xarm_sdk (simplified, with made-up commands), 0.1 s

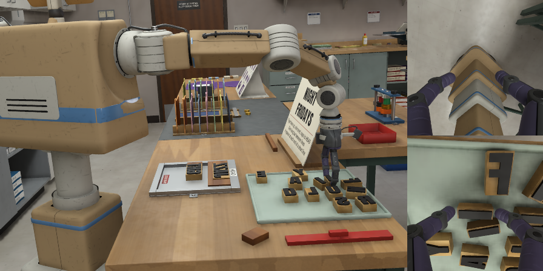R 328 -641 29, 0 0 -100, -92 -39 0, 55, tips 0 -36 146, 0 36 146. L 299 298 118, 0 1 -100, 71 -70 0, 56, tips 0 37 146, 0 -36 147. Base. Camera -868 -795 467, 88 40 -25, 40 -92 -6
right.set_servo_cartesian([328.0, -640.6, 29.1, 180.0, 0.0, -66.8])
right.set_gripper_position(374)
right.move_thumb(0.0, -36.4, 145.8)
right.move_index(0.0, 35.7, 146.0)
left.set_servo_cartesian([298.8, 298.0, 117.5, -179.8, -0.4, 45.4])
left.set_gripper_position(376)
left.move_thumb(0.0, 36.6, 145.8)
left.move_index(0.0, -35.8, 146.5)
base.move(0.0, 0.0, 0.0)

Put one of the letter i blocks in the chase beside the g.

right.set_servo_cartesian([328.2, -640.6, 29.1, 180.0, 0.1, -66.8])
right.set_gripper_position(315)
right.move_thumb(0.0, -31.4, 145.8)
right.move_index(0.0, 30.7, 146.0)
left.set_servo_cartesian([298.7, 298.1, 117.4, -179.9, -0.4, 45.4])
left.set_gripper_position(377)
left.move_thumb(0.0, 36.5, 146.2)
left.move_index(0.0, -36.2, 146.6)
